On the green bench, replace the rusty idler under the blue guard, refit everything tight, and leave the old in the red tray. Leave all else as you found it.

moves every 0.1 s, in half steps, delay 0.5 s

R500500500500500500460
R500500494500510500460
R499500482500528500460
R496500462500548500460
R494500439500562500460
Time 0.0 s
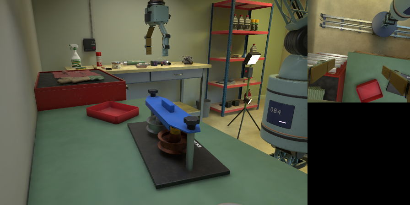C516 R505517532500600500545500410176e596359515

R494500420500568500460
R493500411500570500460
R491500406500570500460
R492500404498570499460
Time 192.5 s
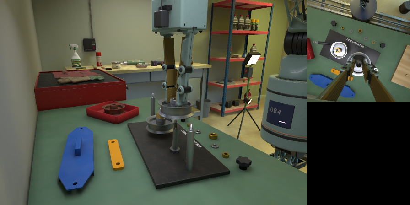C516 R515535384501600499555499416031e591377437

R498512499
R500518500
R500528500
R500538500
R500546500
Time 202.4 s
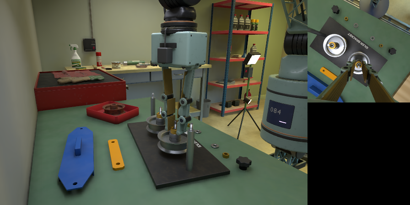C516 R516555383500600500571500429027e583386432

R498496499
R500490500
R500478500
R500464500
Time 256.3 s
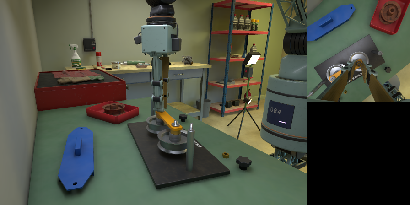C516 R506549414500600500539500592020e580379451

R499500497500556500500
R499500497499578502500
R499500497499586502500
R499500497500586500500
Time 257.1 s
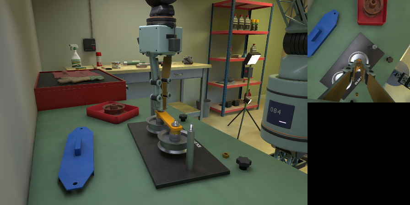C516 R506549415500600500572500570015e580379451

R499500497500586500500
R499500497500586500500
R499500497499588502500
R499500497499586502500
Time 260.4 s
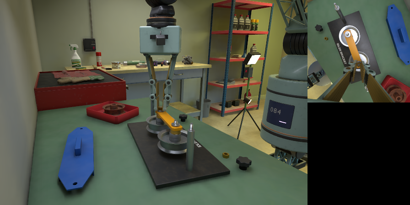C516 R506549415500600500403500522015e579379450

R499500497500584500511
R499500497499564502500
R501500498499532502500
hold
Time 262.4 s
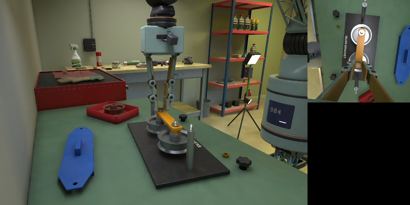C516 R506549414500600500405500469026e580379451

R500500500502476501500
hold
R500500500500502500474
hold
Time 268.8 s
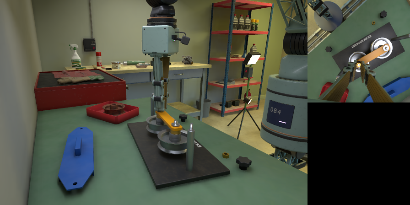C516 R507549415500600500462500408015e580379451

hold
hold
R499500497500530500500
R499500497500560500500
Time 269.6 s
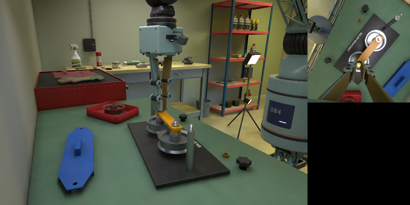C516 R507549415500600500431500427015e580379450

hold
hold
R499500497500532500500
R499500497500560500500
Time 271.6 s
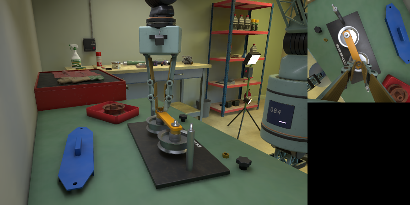C516 R506549414500600500403500524025e579380450

R567490452500424500500
R575498444500420500500
R577502443501420498500
R577510443501420498500
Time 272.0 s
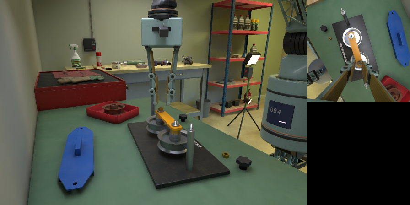C516 R508543413500600500401500511028e583376451

R577520445501420498500
R576524447499420497500
R571532447499420497500
R568544450500420496500
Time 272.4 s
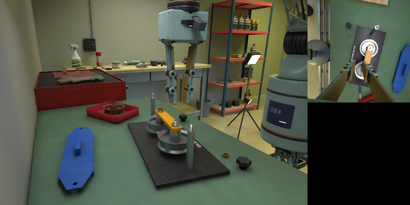C516 R522540403499600500410499457028e592371447

R559558455499420497500
R547572463499422497500
R537576474499422497500
R524572484499420497500
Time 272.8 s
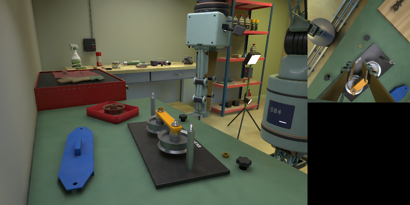C516 R538545391499600501448500414028e599370439

R512558492497430497500
R505540498496446498500
R499520502498468499500
R499508502500486500500
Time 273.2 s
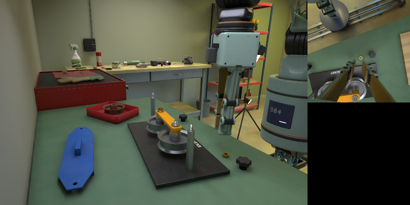C516 R550557382499600501504501400028e601375428

hold
hold
hold
R500508500
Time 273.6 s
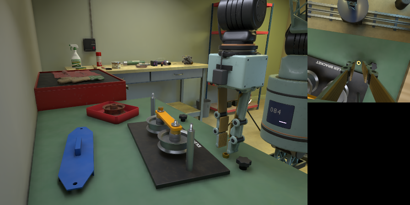C516 R552568381500600500546500411028e596382422

R502518501
R500526500
R500522500498500499472
R500512500
R500504500
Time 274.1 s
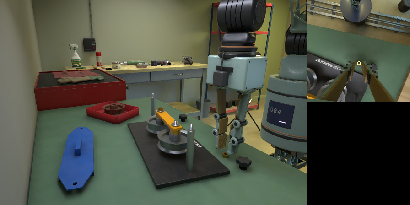C516 R552569381500600500551500414028e596383422

hold
hold
hold
hold
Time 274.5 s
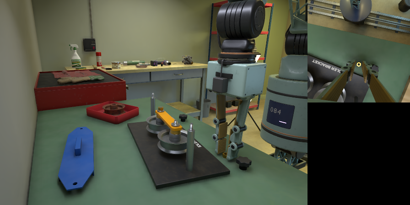C516 R552573381500600500551500414028e594385420

R500494500
R500484500500498500500
R500472500500484500500
R498464499500464500500
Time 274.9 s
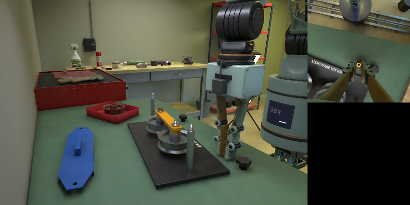C516 R552574381500600500551500414015e593385420

R496456500502444501500
R493450501502430501500
R489446500500424500500
R485442500501422498500
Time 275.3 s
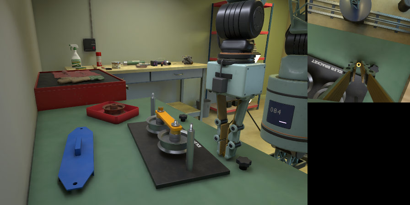C516 R552572381500600500551500414015e594385420

R476444501501422498500
R470448501500422500500
R462454502500420500500
R455460503500422500500
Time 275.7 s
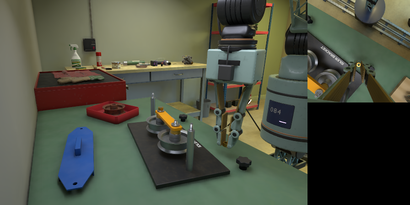C516 R551563381500600500579500439015e598379424

R449466503502422501500
R447472502499422502500
R443480503499422502500
R440486504499422502500
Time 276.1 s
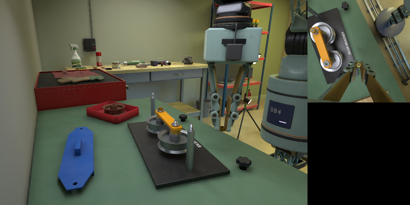C516 R547551381500600500600500491015e601374430

R440492504499420502500
R440498504501420503500
R445500503501422503500
R452504502499422502500
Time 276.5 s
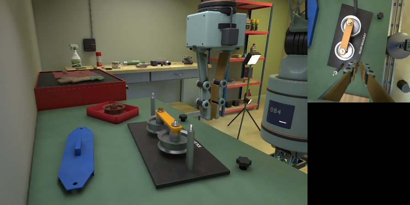C516 R538545382501600500591499540015e599373433

R464508503499422502500
R473512502499426502500
R485512500499440502500
R494508500499458502500
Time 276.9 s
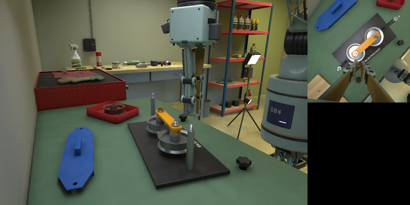C516 R524542383501600500548499587015e593377434

R498504499499478502500
hold
hold
R502504501
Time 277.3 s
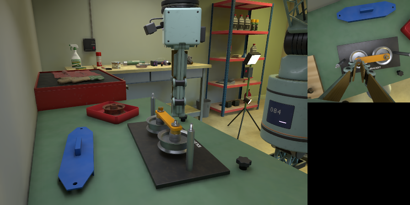C516 R516543383501600501494500600015e587381434

R501508503
R501514503
R500516500
R500514500
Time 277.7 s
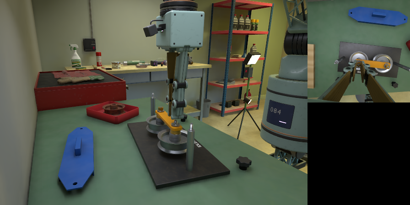C516 R515544383500600500475500597015e587381434

R500508500500504500500
R500504500499532502500
R500502500500564500500
R500502500500580500500
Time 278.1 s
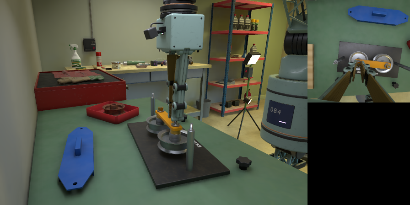C516 R515546383500600500475500597015e586382434

R500502500500584500500
R500502500499584502500
R500502500500584500500
R500502500500582500500
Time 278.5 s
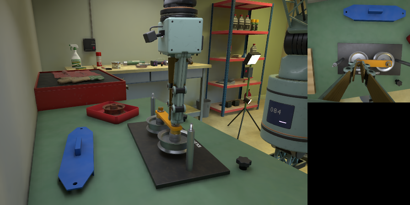C516 R516548383500600500490500599015e586383433

R500502500500582500500
R501502498500582500500
R499502497500584500500
R498502499499584502500
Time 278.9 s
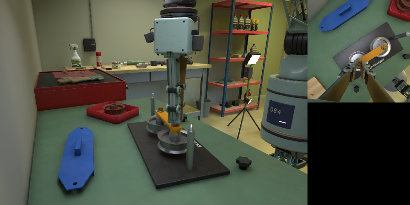C516 R516548383500600500542500591015e586383433

R498502499500582500500
R498502499500584500500
R499502497499584502500
R499502497499582502500
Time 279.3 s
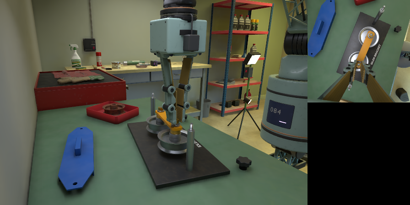C516 R516548383500600500590500544015e586383433

R499502497500582500500
R498502499500582500500
R498502499499584502500
R498502499499584502500
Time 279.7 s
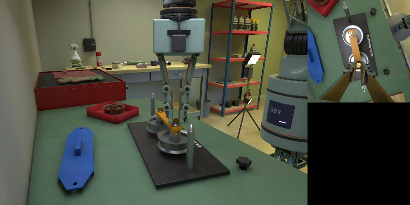C516 R516548383500600500600500492015e586383433

R498502499500582500500
R498502499500582500500
R498502499500584500500
R498502499500584500500
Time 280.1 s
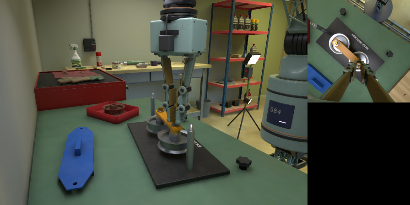C516 R516548383500600500573500431015e586383433

R498502499500582500500
R498502499499582502500
R498502499500584500500
R498502499500584500500
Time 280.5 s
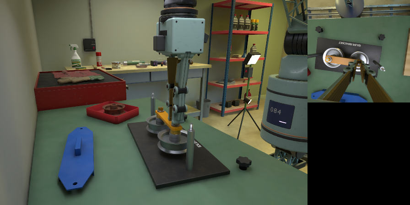C516 R516548383500600500521500402015e586383433

R498502499500582500500
R498502499499582502500
R498502499500584500500
R498502499500582500500
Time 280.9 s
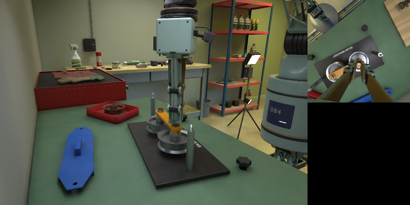C516 R516548383500600500461500408015e586383433

R498502499500582500500
R498500499499582502500
R498500499500582500500
R500500500500584500500
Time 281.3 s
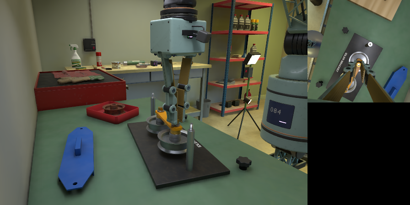C516 R516548383500600500420500440015e586383433

R500500500500584500500
R500500500502582501500
R500500500500572500500
R500500500500542500500
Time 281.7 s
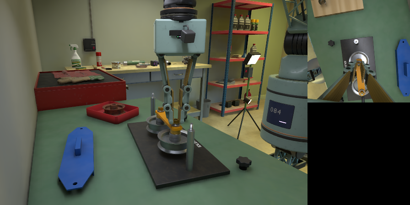C516 R516548383500600500400500504015e586383433

hold
hold
R500500500500500500511
hold
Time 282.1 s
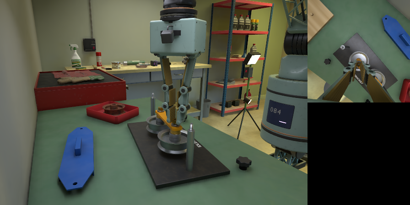C516 R516548383500600500420500560015e586383433

hold
hold
hold
R500500500500476500500
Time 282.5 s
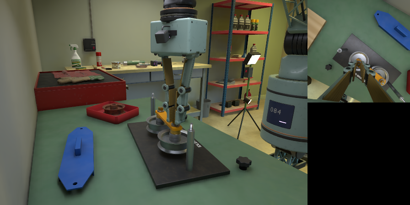C516 R516548383500600500427500569015e586383433

R500500500500444500500
R500500500500422500500
R500500500500416500500
R500500500500416500500
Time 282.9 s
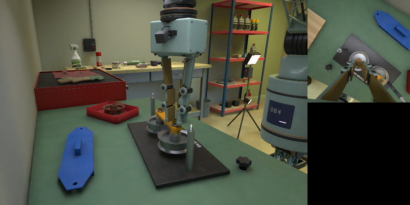C516 R516548383500600500427500569026e586383433

R500500500500416500500
R500500500500416500500
R500500500500418500500
R500500500500418500500
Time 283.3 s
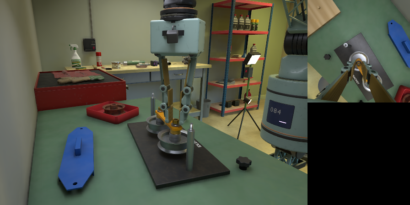C516 R516548383500600500409500541026e586383433

R500500500500416500500
R500500500500416500500
R500500500500418500500
R500500500500418500500
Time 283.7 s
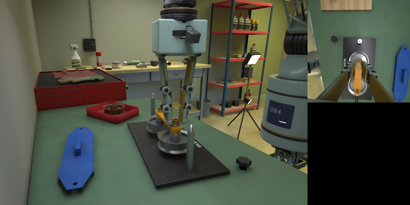C516 R516548383500600500404500473026e586383433

R500500500500418500500
R500500500500416500500
R500500500500416500500
R500500500500416500500
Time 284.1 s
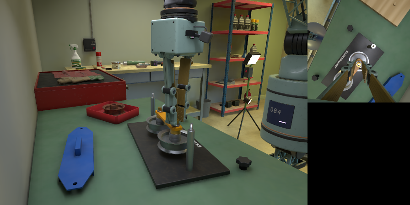C516 R516548383500600500436500423026e586383433

R500500500500416500500
R500500500500416500500
R500500500500418500500
R500500500500418500500
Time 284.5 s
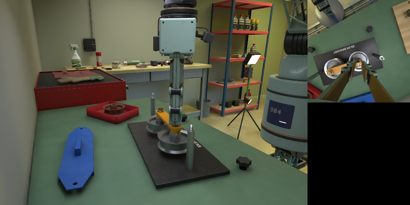C516 R515548383500600500492500400026e586383433

R500502500500418500500
R500502500500416500500
R500500500500416500500
R500498500500416500500
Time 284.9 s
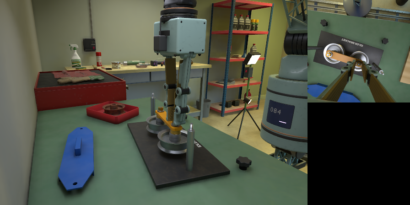C516 R515548383500600500550500414026e586383433

R500500500500416500500
R500500500500418500500
R500500500500428500500
R500500500500458500500
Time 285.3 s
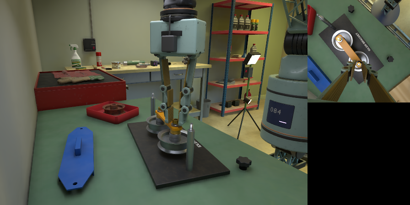C516 R515548383500600500591500458026e586383433

hold
hold
R500498500500500500474
hold
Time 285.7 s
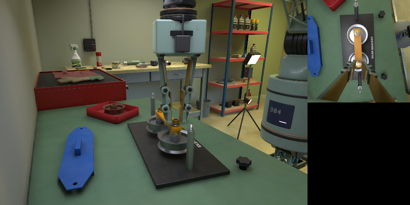C516 R515548383500600500599500516026e585383433

R500500500
hold
hold
hold
hold
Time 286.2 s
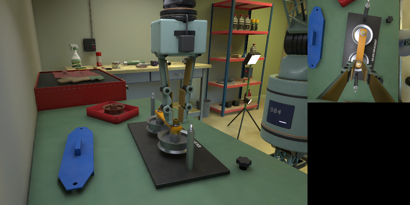C516 R515548383500600500596500528026e585383433

hold
R498500499499510502500
R498500499500540500500
R498500499500570500500
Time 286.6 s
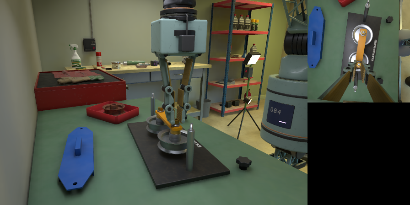C516 R516548383501600500596499528015e586383433

R498500499500584500500
R500500500500584500500
R500500500500582500500
R500500500502584501500
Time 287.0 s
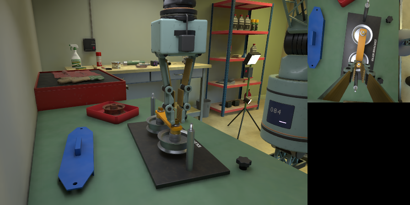C516 R516548383500600500597500526015e586383433

R500500500502584501500
R500500500500584500500
R500500500500584500500
R500500500500582500500
